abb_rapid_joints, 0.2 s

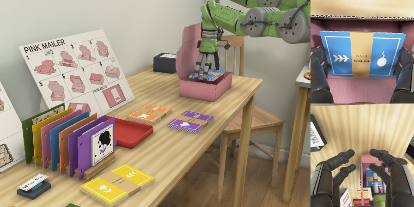R joints 20 30 62 13 134 140 -72, 597 -354 962, -2 16 -99, -100 0 2, 30, tips 19 -23 146, 18 23 147, -18 23 147, -18 -23 147. L joints -37 28 46 23 41 -120 -12, 525 -138 861, -1 1 -100, 0 100 1, 126, tips 18 79 143, 18 -79 143, -18 -80 143, -18 79 143. Torso joints 689. Base. Camera 25 1335 1278, 42 -84 -34, -89 -46 2
T_ROB_R: MoveAbsJ [20.5,29.8,61.9,13.3,134.4,140.2,-71.8], vmax, fine, tool0;
T_ROB_R: g_MoveTo 29.8;
T_ROB_R: Set_thumb [18.6,-22.7,146.4];
T_ROB_R: Set_index [18.4,23.0,146.9];
T_ROB_R: Set_middle [-18.4,23.0,146.9];
T_ROB_R: Set_ring [-18.4,-22.8,146.8];
T_ROB_L: MoveAbsJ [-37.2,27.9,46.1,22.6,40.9,-120.4,-11.6], vmax, fine, tool0;
T_ROB_L: g_MoveTo 126.1;
T_ROB_L: Set_thumb [18.4,79.2,143.2];
T_ROB_L: Set_index [18.4,-79.4,143.3];
T_ROB_L: Set_middle [-18.4,-79.5,143.2];
T_ROB_L: Set_ring [-18.4,79.3,143.1];
Set_torso [688.7];
Set_base [0.0,0.0,0.0];

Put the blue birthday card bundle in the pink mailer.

T_ROB_R: MoveAbsJ [20.4,29.8,61.9,13.2,134.3,140.2,-71.8], vmax, fine, tool0;
T_ROB_R: g_MoveTo 30.0;
T_ROB_R: Set_thumb [18.6,-23.2,146.6];
T_ROB_R: Set_index [18.4,23.2,147.1];
T_ROB_R: Set_middle [-18.4,23.1,147.1];
T_ROB_R: Set_ring [-18.4,-22.8,147.0];
T_ROB_L: MoveAbsJ [-37.1,30.0,37.0,23.7,35.7,-110.5,-17.0], vmax, fine, tool0;
T_ROB_L: Set_thumb [18.4,50.2,150.2];
T_ROB_L: Set_index [18.4,-32.8,151.6];
T_ROB_L: Set_middle [-18.4,-32.9,151.4];
T_ROB_L: Set_ring [-18.4,33.7,151.7];
Set_base [-0.2,-0.2,0.0];
